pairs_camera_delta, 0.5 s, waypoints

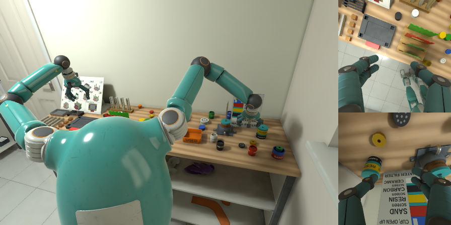R 459 67 1047, 26 51 82, -92 -13 37, 73, tips 0 -46 146, 12 45 147, -12 45 147. L -533 -89 1094, 6 72 69, 100 -6 -3, 70, tips 0 44 145, 12 -43 146, -12 -43 146. Base. Camera 708, -6 -87 -49

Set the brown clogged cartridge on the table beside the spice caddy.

R: position x=-112 y=-24 z=+36 rotation rx=-0.1 ry=-0.2 rz=+0.1 grip=-1 thumb thumb_x=+0 thumb_y=-1 thumb_z=+0 index index_x=+0 index_y=+0 index_z=+0 middle middle_x=+0 middle_y=+0 middle_z=+0 | L: position x=+0 y=+0 z=+0 rotation rx=+0.0 ry=+0.0 rz=+0.0 grip=+1 thumb thumb_x=+0 thumb_y=+0 thumb_z=+0 index index_x=+0 index_y=+1 index_z=+0 middle middle_x=+0 middle_y=+1 middle_z=+0 | base forward=+0 left=+0 turn_left=+0.0
